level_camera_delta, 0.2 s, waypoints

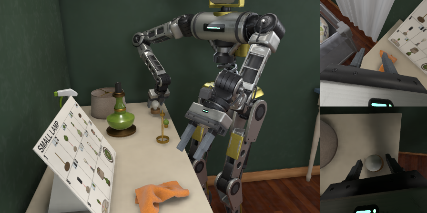R -41 520 1464, -25 82 52, 91 0 42, 68. L 68 345 610, -53 73 -42, -62 0 78, 50. Base. Camera 570, -1 34 94, 100 2 0

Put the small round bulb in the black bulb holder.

R500500500500500500468 L500500500 B500500500
